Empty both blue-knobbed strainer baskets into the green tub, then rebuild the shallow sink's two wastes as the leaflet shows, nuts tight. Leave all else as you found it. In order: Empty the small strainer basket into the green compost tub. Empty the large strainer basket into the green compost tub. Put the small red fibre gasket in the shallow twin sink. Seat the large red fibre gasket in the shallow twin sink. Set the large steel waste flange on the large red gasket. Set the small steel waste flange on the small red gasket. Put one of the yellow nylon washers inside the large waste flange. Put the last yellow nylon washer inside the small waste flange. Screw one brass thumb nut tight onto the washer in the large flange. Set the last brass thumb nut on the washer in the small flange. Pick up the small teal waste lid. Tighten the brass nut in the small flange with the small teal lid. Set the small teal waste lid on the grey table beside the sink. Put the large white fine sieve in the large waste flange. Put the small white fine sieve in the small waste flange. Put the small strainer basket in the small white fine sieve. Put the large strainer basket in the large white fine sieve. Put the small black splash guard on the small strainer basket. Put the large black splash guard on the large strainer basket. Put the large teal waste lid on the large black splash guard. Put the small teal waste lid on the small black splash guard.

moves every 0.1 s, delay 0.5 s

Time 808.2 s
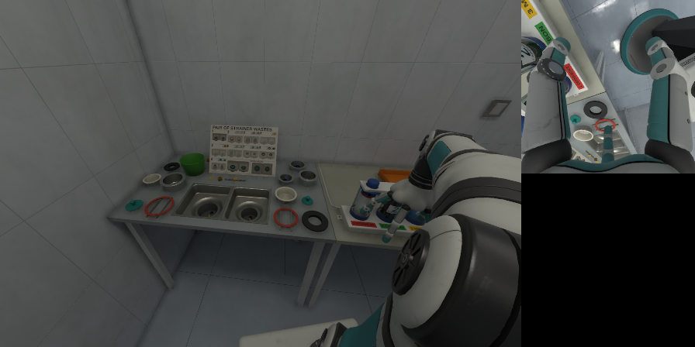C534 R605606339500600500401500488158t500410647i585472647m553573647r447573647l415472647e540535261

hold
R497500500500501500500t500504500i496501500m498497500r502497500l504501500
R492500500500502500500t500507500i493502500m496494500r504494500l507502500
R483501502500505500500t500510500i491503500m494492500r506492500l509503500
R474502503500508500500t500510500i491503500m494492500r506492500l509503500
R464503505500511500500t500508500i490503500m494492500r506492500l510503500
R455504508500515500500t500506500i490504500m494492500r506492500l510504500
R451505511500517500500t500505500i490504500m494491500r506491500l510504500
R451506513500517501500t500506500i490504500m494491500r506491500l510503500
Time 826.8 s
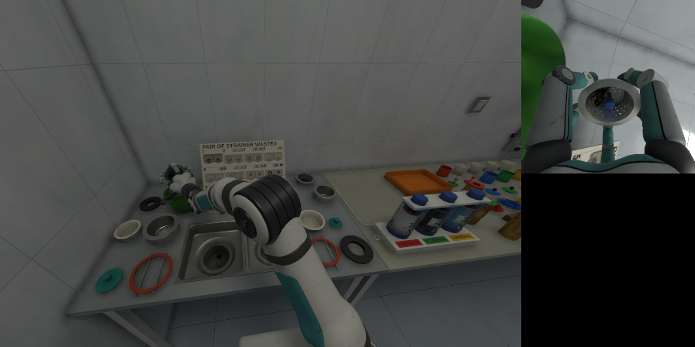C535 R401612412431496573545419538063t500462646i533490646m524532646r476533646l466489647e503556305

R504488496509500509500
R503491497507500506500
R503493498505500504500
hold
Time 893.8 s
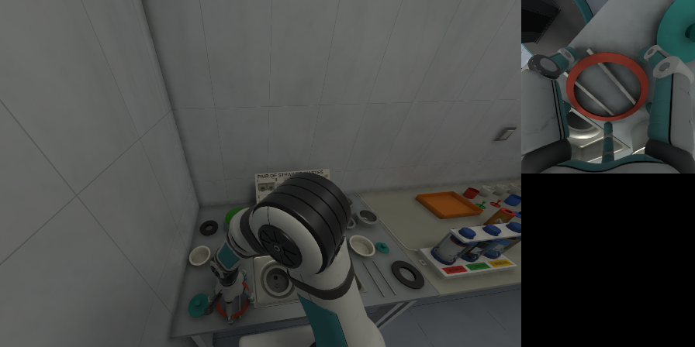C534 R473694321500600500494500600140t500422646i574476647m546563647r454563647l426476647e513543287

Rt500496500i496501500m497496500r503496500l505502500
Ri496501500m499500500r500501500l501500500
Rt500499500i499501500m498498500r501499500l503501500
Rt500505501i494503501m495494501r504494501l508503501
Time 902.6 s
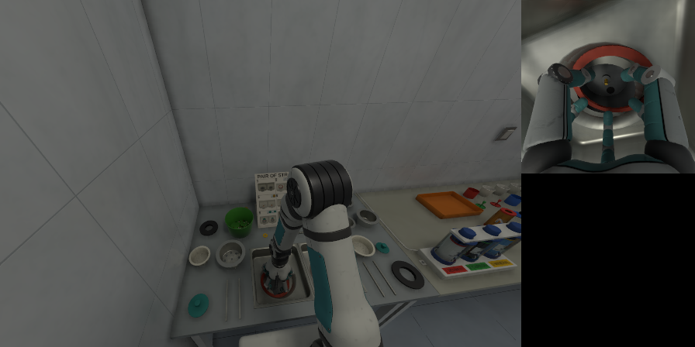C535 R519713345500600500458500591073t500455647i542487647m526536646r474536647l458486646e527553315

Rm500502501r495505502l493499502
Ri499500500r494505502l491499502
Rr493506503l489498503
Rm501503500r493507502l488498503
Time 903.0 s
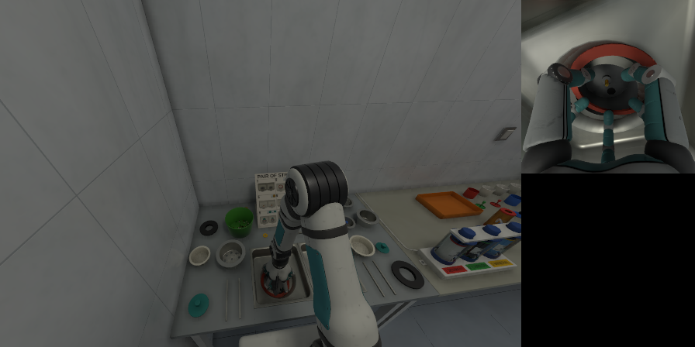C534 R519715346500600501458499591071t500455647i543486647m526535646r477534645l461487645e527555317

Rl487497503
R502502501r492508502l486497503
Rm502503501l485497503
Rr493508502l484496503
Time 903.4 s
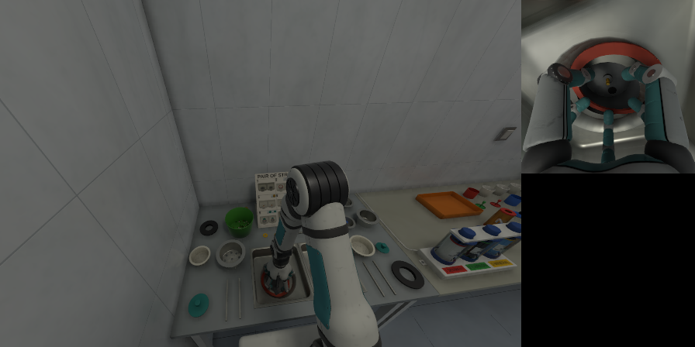C534 R520715346500600501458499591070t500455647i543486647m526535647r476533645l463487645e528555317

Rm502504501r501499500l483496503
Rm502504501r504496499l482496503
Rl481495503
Rm503504500r503497499
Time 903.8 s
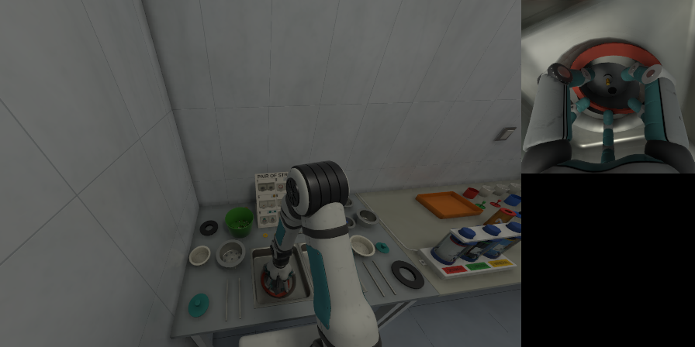C534 R520715346500600501458499591071t500455647i542486647m525535646r475534646l462488645e528555317

Rl480494503
Rl479494503
Rm503505501l478493503
R502498499m504505501l477493503
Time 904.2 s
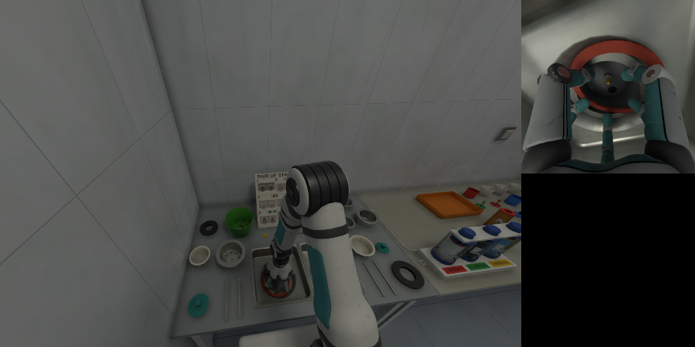C534 R520715346500600501458500591077t500455647i542486647m526535647r470540648l462488645e528555317

R502493499l476493503
R501485498m501501500l495498500
R498478497m498498500l512503499
R492482491m498497500l515504498
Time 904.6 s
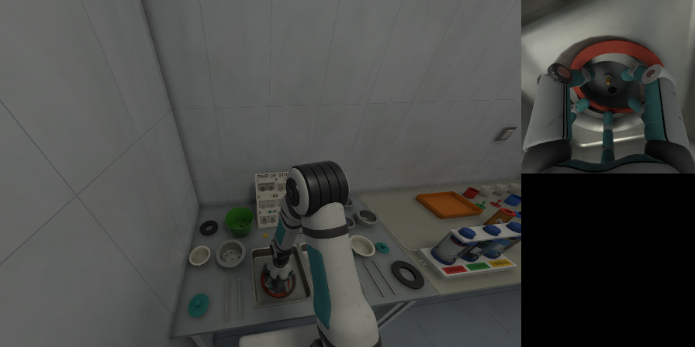C534 R520715346501600501458500591073t500455647i542486647m525535646r473536647l462488645e528555317

R487489486l511503499
R488495487l506502499
R491497490
R496499494
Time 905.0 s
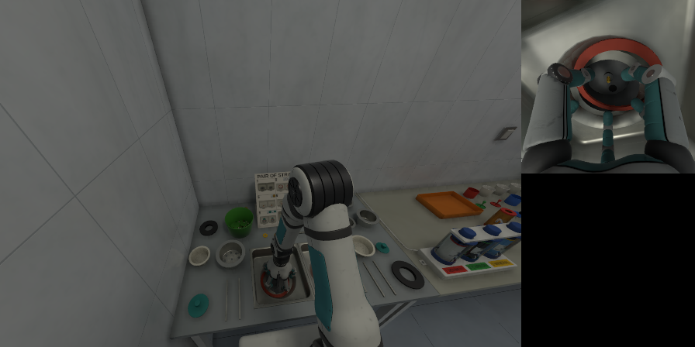C535 R520712346500600500458500591077t500455647i542486647m529540647r473536647l441482648e529552314

hold
hold
hold
hold
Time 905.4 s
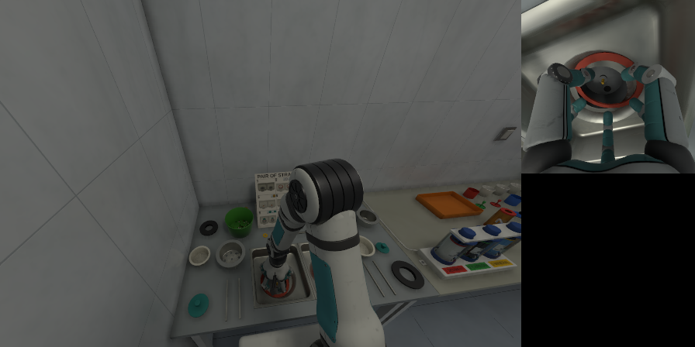C535 R515706342500600501458500591074t500455647i542486647m527537647r473536647l456486647e527548308

R497500496
R494501493
R493503492
R494505493
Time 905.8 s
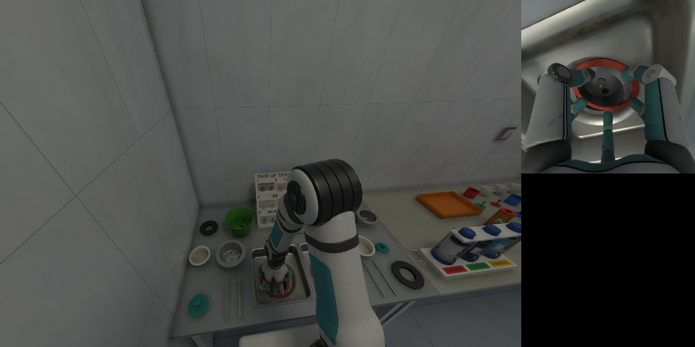C535 R514706340500600500458500591074t500455647i542486647m527537647r473536647l457486647e526548307

R498505497
R503504501
R505502503
R506500504
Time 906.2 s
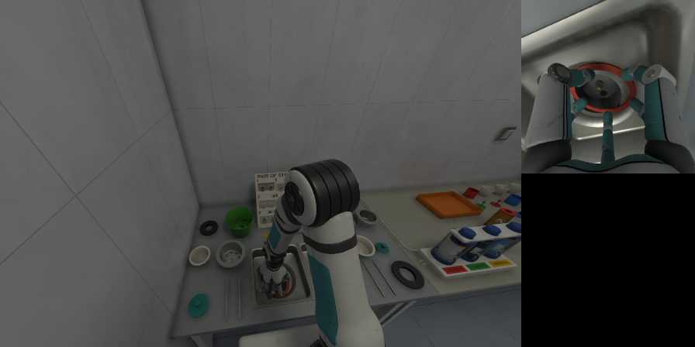C535 R512707339500600500458500591074t500455647i542486647m527537647r473536647l457486647e525548307

R507500505
R506501505
R506502504
R506504503
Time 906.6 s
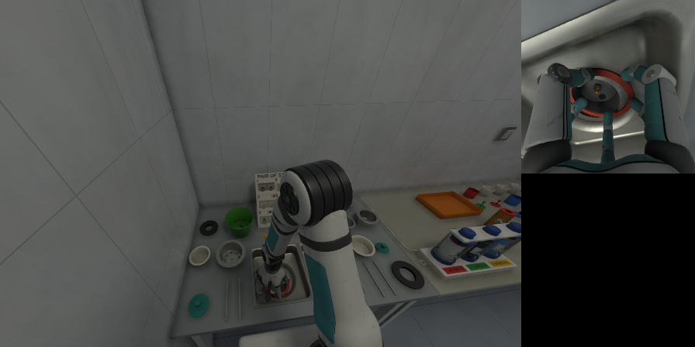C535 R512709338500600500458500591074t500455647i542486647m527537647r473536647l457486647e524549308

R505505503
R504505503
R505507503i501500501
R506508503
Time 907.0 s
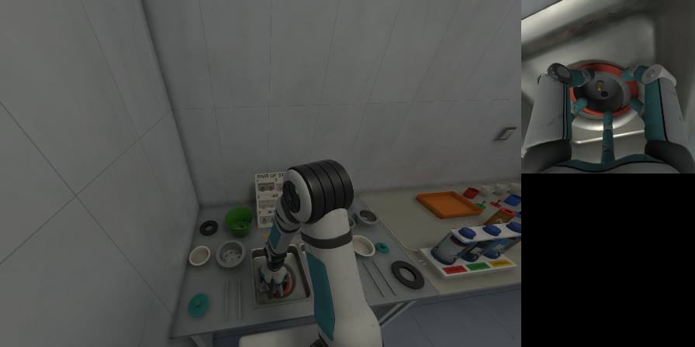C535 R514709340500600500458500591074t500455647i542486647m527537647r473536647l457486647e525550310

R506509503
R504508502i505499503
Ri507498503
Ri509497503
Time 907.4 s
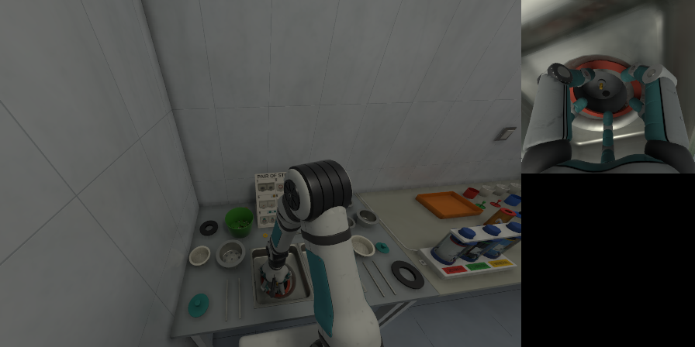C534 R515711342499600500458500591074t500455647i541486645m527537647r473536647l457486647e526551312

R501502498i510497503
Ri512496503
Ri513496503
Ri514495502
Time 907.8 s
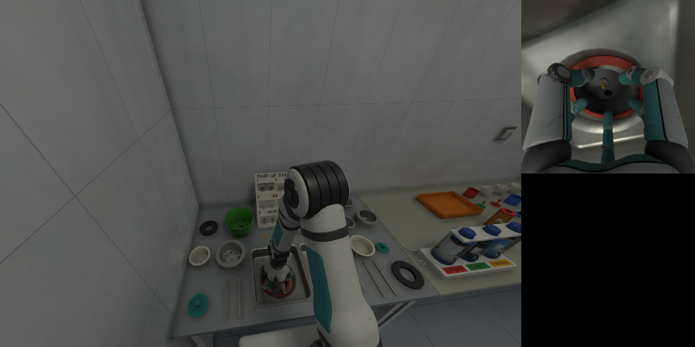C535 R517713343499600500458500591074t500455647i537488645m526536647r473536647l457486647e526553315

Ri515495502
Rt500502500i504498502m499499500r501499500l502501500
R501502498t500506500i498501501m497496500r503496500l505502500
R502502499t500509500i497501501r505493500l508503500
R503501500t500505500i496501500m497496500r504495500l505501500
R504500501t500505500m497496500r503496500l505501500
R504499502m497496500r503497500l504501500
R504499503t500503499i496501499m498497499r502497499l503501499
R503501502t500505498i493502498m496495498r504495498l506502498
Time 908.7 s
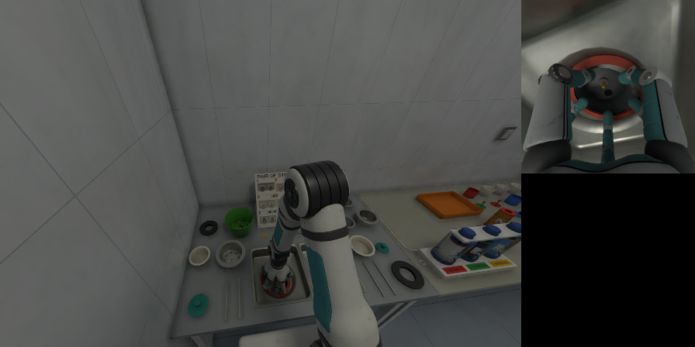C535 R517713344499600500458500591072t500456647i537488646m526535647r474536647l458487647e526554315

R503502501t500501500i499500500m499499500r500499500l501500500
R503502501t500503499i497501499m497496499r502497499l504501499
R503502501t500498501i504499501m501501501r499501501l499500501
R504501502i503499501
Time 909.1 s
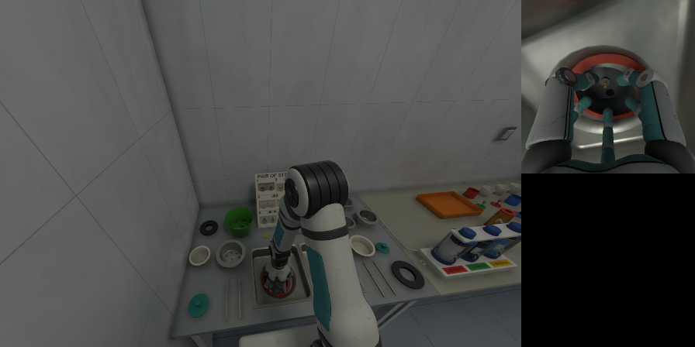C535 R518714344500600500458500591058t500464647i533489647m522530647r478530647l465488647e527554316

R506500503
R506500503
R505500503
R505500503l497499501
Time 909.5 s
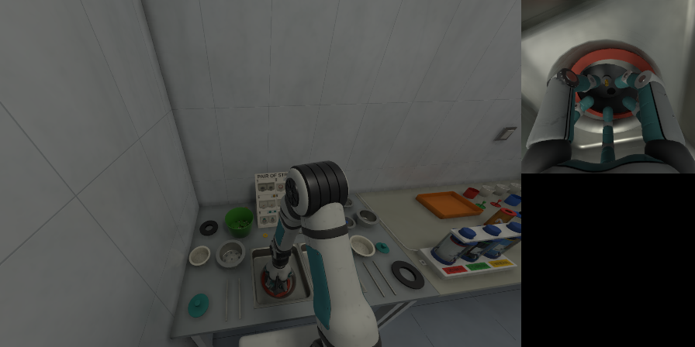C535 R519715345500600500458500591049t500468646i529490646m519527646r481526646l469490646e527555317

R505501503r498502501
R504501502r496503502l494499502
Rl492499503
Rr493504503l490499503
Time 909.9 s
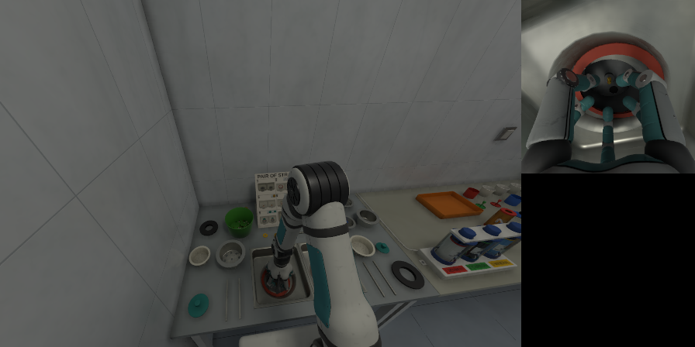C535 R521715347500600500458500591051t500466646i532490647m520527647r481527646l470490646e528555318

Rr492505503l488499503
Rr491505503l487499503
Rr490505503l486499504
R502500501t500501500i498501500m499499500r494502502l493500503
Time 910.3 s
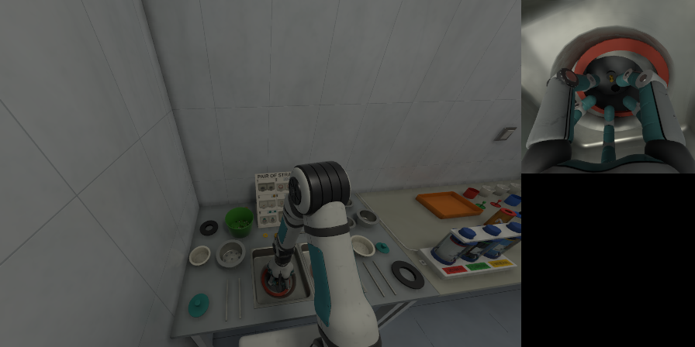C534 R522715348500600500458500591049t500466646i532490647m520527647r485525645l474490645e530555319

R502497501500499499500t500505500i495502500m497496500r499498502l499501502
R501493501501498498500r500498501l500501502
R500489500502495497500t500502500i499500500m499498500r499500501l497500501
R500488498502492495500t500503499i494502498m497496498r503496498l505502498
R501491499503490493500t500506497i490503496m494492496r506492496l510504496
R503495502504488492500t500499500i499500500m499500500r500499500l500501500
R504497504504487491500t500501500i498500500m499498500r501498500l501501500
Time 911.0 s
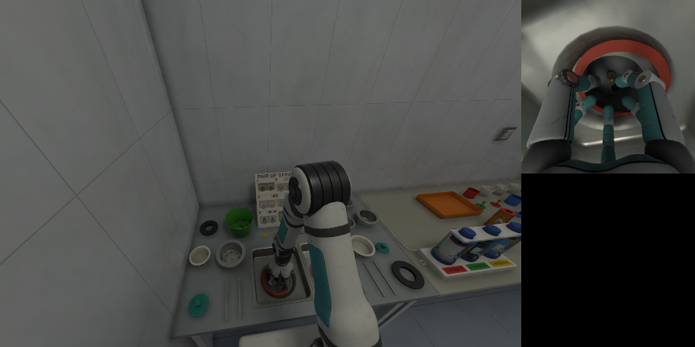C535 R522715348501600501457500590045t500469646i529491647m519525647r483524646l473491646e529555318

R504498503504487491500t500504499i496501498m497496498r502496498l504501498
R504498503505487491500
R504498503505486491500t500498502i505499502m502503502r497504502l496498502
R505498503504486491500t500495502
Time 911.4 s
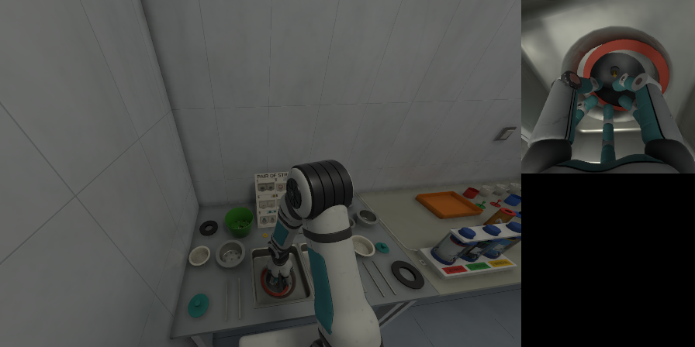C535 R523711348509599505446501584033t500474645i522493644m514520644r487519644l478493644e527552314

R504498503504487491500
R504498503505487491500l497499501
R504498503505488492500
R504499502503491494500
